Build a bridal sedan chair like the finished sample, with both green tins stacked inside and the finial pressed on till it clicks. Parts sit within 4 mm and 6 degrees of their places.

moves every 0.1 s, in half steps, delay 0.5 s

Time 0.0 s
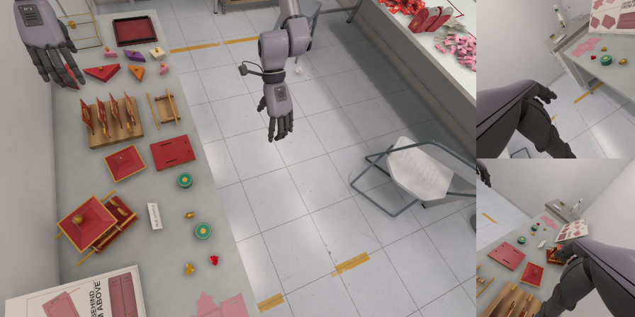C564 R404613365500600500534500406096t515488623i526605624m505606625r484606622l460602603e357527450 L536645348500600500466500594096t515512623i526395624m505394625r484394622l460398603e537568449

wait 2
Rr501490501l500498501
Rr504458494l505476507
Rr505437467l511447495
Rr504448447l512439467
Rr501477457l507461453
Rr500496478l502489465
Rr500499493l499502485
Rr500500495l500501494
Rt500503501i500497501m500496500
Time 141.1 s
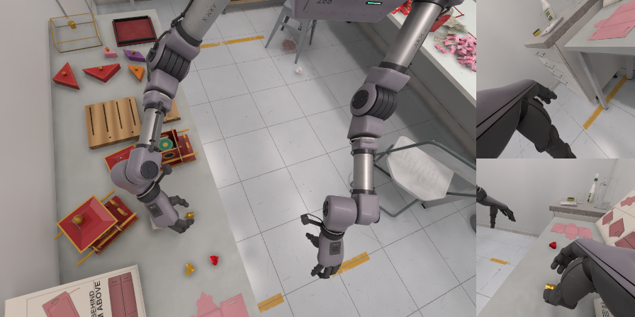C564 R474680283548587514528500404038t515520624i523573626m505573625r489540566l473538559e462614374 L578691252500600500492500600096t515512623i526395624m505394625r484394622l460398603e606615349

R502544499t500505500i499494500m500495500
R500530500t500504500i500495500m500495500
R500514500i500498500m500499500
Rt500505499i500496499m500497499
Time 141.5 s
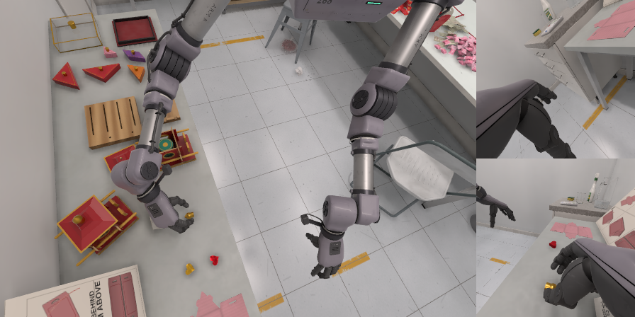C564 R474684283548587514528500404032t515524625i523570626m505570625r489540566l473538559e464615372 L578691252500600500492500600096t515512623i526395624m505394625r484394622l460398603e606615349

Rt501511497i500494498m500495498r500500497l500500498
R500502500t501514495i499493497m500493497
Rt501510497i500495498m500494498r500500497l500500497
R497492503503502501500t500510497i500494498m500493498r500500497
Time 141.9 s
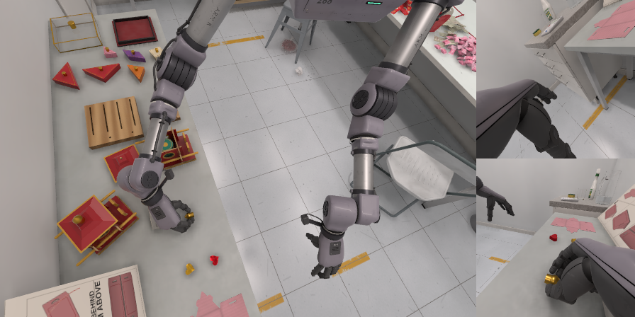C564 R475690283548587514528500404019t515529625i522563626m505564625r489540566l473538559e467616369 L579691252500600500492500600096t515512623i526395624m505394625r484394622l460398603e606615349

R490474507508506506500i500495499m500494498l500500498
R480464515512512513500r500500497l500500498
R471462520518516517500t501511497r500501497l500500498
R468466525523518520500t501513496i500494498m500493497l500500498
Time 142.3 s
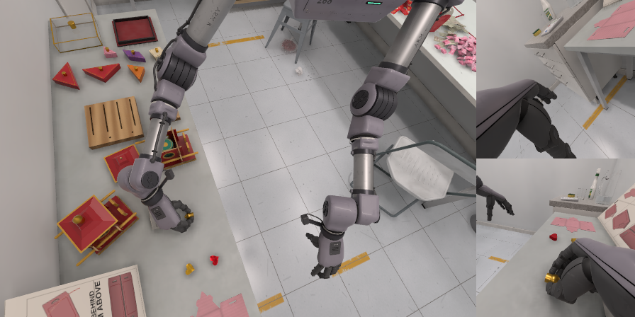C564 R475690283548587514528500404015t516532624i522560625m505563625r489540563l473538558e467617369 L578691252500600500492500600096t515512623i526395624m505394625r484394622l460398603e606615349

R466466526524520522500t501515496i499493498m500492497r500501497l500501498
R464468526524520522500t502516495r500501498l500501498
R464470526524518522500i499492498m500491497l500501498
R464472524524518522500r500501499
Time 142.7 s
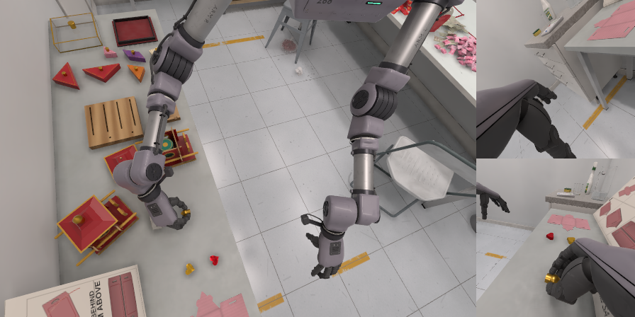C564 R471685285543589517522508403015t515531624i522560625m505563625r489540560l473538555e464616374 L578691252500600500492500600096t515512623i526395624m505394625r484394622l460398603e606615349

R466476524524520522500
R466482526522520524500t501515495r500501499l500501499
R465486528521518525500t501513496i500493498m500492497
R465492528519518526500i500494498m500493497
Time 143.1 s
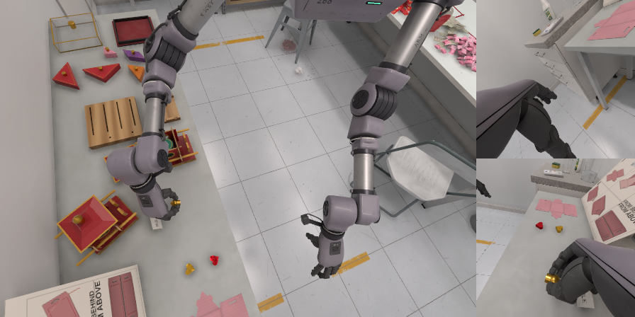C564 R463678292532591527505527404014t515532624i522560625m505563625r488542557l473539553e459613380 L579692252500600500492500600096t515512623i526395624m505394625r484394622l460398603e606615349

R464496526519518527500t501510497i500495498m500494497l500501500
R466498526519518527500
R466500526519518527500t501511497
R464502526517518528500t501515496i500494498m500492497
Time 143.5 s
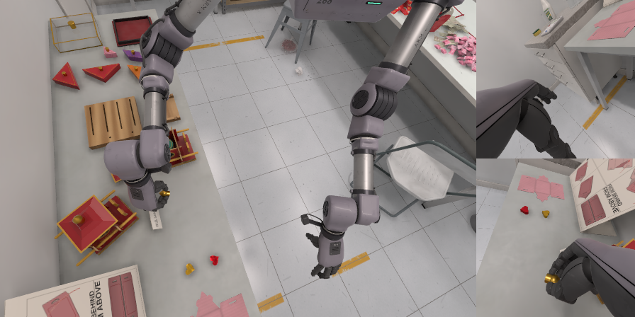C564 R454673298520590540482543412014t515532624i522559625m505562625r488543556l472540551e456611382 L579691252500600500492500600096t515512623i526395624m505394625r484394622l460398603e606615349

R466502526518518530500t502516495i499493498
R466502526518516530500m500491497
R466502526516516531500i499492497
R464502526514516531500
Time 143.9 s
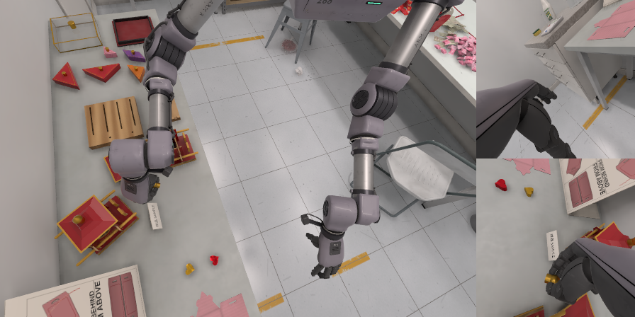C564 R446672304509586550461549422015t515531624i522559625m505562625r488543556l472541551e459613381 L579691252500600500492500600096t515512623i526395624m505394625r484394622l460398603e606615349

R463502529515516533500t501514496i499493498m500492497
R465504528513514534500t501513496i500494498
R466504526513514534500
R464502526512514532500t501512497m500493497
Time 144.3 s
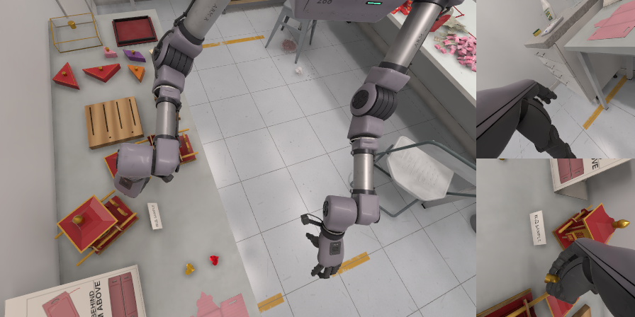C564 R438672310498580559441547434014t515532624i522559625m505562625r488543556l472541551e465617379 L579691252500600500492500600096t515512623i526395624m505394625r484394622l460398603e606615349

R464502526512514532500t501511497i500495498
R463504529511514534500t500509498i500496499m500494498
R467508527511512534500t501510497
R464510526511512534500t501512496i500495498m500494497
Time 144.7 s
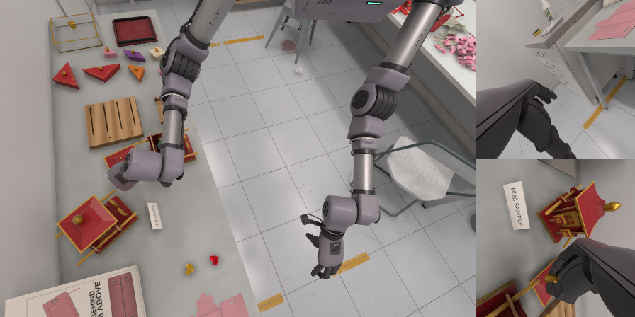C564 R430672317487572568424537447014t515531624i522559625m505562625r488543556l472541551e470620377 L579692252500600500492500600096t515512623i526395624m505394625r484394622l460398603e606615349

R462512527511512534500t501511497i500495498
R467514523508510531500t500508498i500496499m500495498
R480512515505504522500t501512496i500494498m500493497
R488508510504502513500t501514496
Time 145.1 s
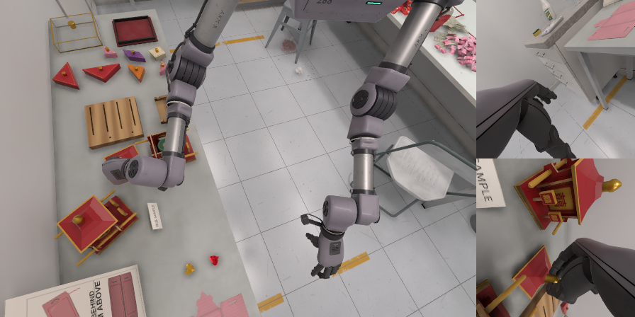C564 R422673323479562575412521458015t515531624i522559625m505562625r488543556l472541551e474622374 L579691252500600500492500600096t515512623i526395624m505394625r484394622l460398603e606615349

R494504506502502508500t501512497i500495498
R495502504
R496500501499500503500
R498500501
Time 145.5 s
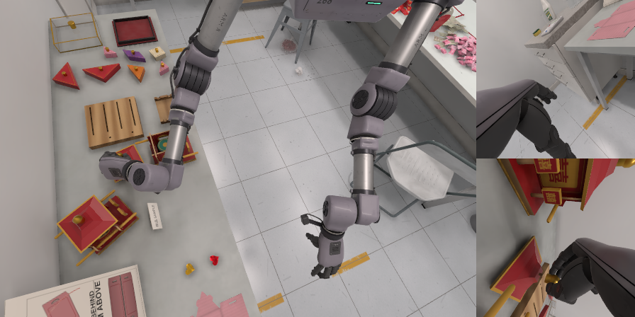C564 R415675328472552581406504465015t515531624i522559625m505562625r488543556l472541551e477623370 L579691252500600500492500600096t515512623i526395624m505394625r484394622l460398603e606615349

hold
hold
hold
R502504499503500501500
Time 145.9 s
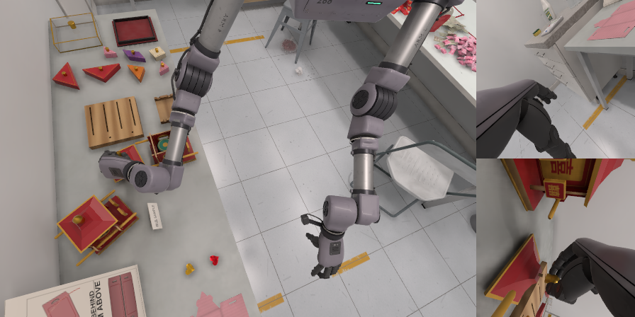C564 R414675329471550582406501466015t515531624i522559625m505562625r488543556l472541551e478623369 L578691252500600500492500600096t515512623i526395624m505394625r484394622l460398603e606615349

R503508497504500501500
R504508494504500501500
R501506497
R500508500
R500508500
R500506500
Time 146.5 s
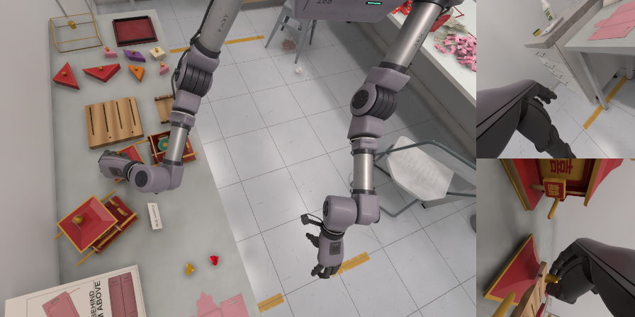C564 R414676329470549582406500466015t515531624i522559625m505562625r488543556l472541551e479623368 L578692252500600500492500600096t515512623i526395624m505394625r484394622l460398603e606615349

R500506500
R501508502t502514496
R503508501t502513497
Rt501512497i500496499
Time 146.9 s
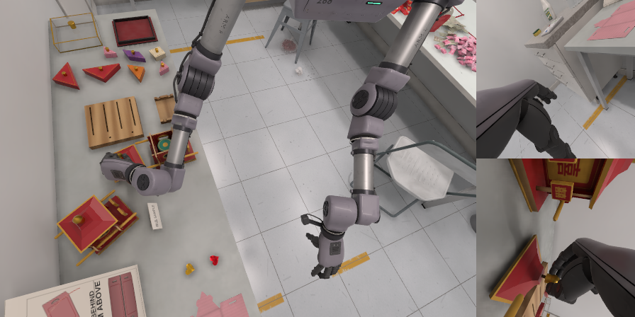C564 R415677328470548583406500466015t515531624i522559625m505562625r488543556l472541551e480623367 L578691252500600500492500600096t515512623i526395624m505394625r484394622l460398603e606615349

hold
Rt501511497m500494498
Rt501510497
Rt500509497i500496499m500495498
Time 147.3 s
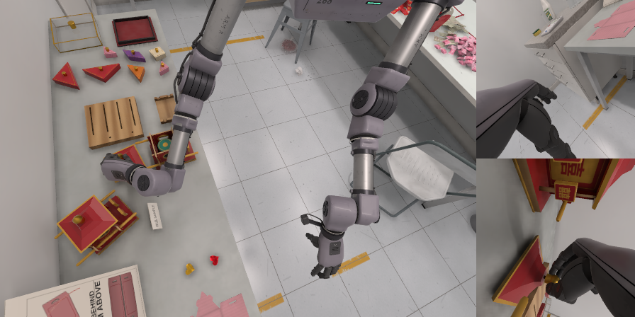C564 R415679328470548583406500466015t515531624i522559625m505562625r488543556l472541551e481623366 L578692252500600500492500600096t515512623i526395624m505394625r484394622l460398603e606615349

Rt500508498i500497499
R498500501
Rt501509498
Rt501510497
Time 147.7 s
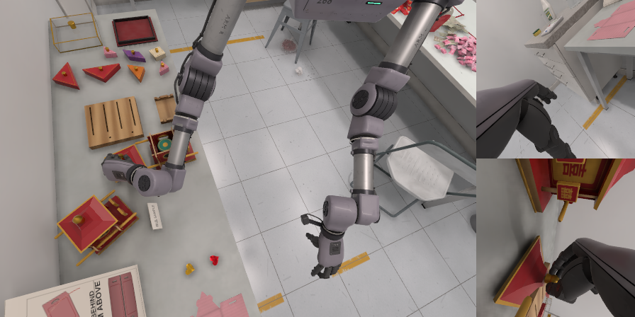C564 R415679328470548583406500466015t515531625i522559625m505562625r488543556l472541551e481623366 L578691252500600500492500600096t515512623i526395624m505394625r484394622l460398603e606615349

Ri500497499
hold
Rt501511497i500496499m500494498
R500498500t500505499i500498500m500497499
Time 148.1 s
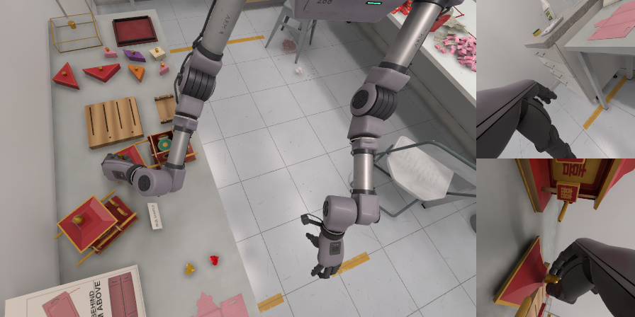C564 R415679328470548583406500466015t515531624i522559625m505562625r488543556l472541551e481623366 L579691252500600500492500600096t515512623i526395624m505394625r484394622l460398603e606615349

Rt500500501i500499500m500499500
R500498500t500499500i500501500m500501500
hold
Rt500500499i500502500m500501500
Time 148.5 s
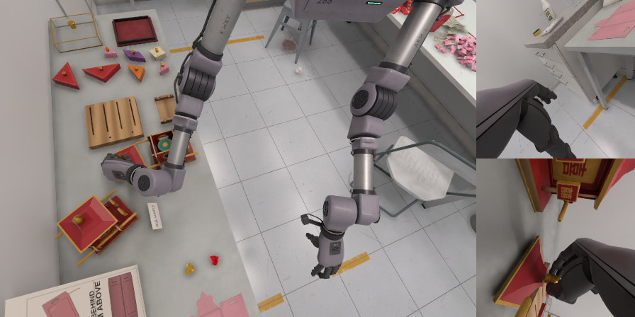C564 R415679328470548583406500466015t515531624i522559625m505562625r488543556l472541551e480623366 L579691252500600500492500600096t515512623i526395624m505394625r484394622l460398603e606615349

Rt500499500i500502500m500501500
R498498501496500499500t500495500i501505500m500505500
R499494503486500496500t500492500i501510500m500508500r500498505l500498504
R497490505476500491500t500494500m500506500r500497506l500499504
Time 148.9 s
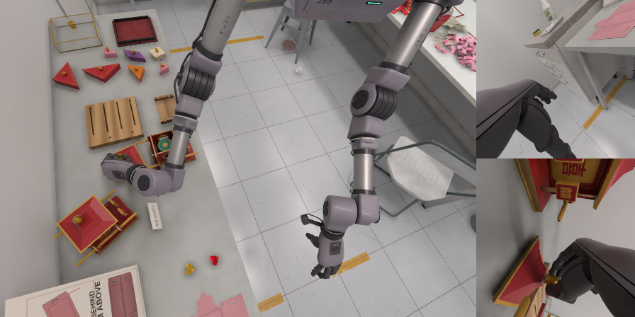C564 R415679328470548583406500466018t515529625i522560625m505563625r488543556l472541551e480623366 L579691252500600500492500600096t515512623i526395624m505394625r484394622l460398603e606615349

R497488505471500488500t500497500r500498508l500499504
R497488505467500488500r500499506l500499504
R497486505465500488500l500499504
R498486507467500488500r500500502l500499503
